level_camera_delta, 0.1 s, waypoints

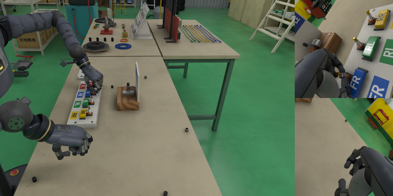R -196 498 473, 6 100 2, 87 -6 48, 15, tips 17 26 106, 17 68 108, 7 44 74, -10 40 66, -21 39 59. L -254 585 988, 4 100 -2, -84 4 54, 3, tips 17 -33 106, 19 -59 108, 6 -43 69, -10 -40 62, -21 -40 56. Base. Camera 621, 2 52 85, 100 -3 0

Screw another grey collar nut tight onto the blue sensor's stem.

R500500500500499500499t500499501i500500500m500500500r500500500l500500500 L501500499499548500497t501490496i502509496m500500496r500500496l500499497 B499500500
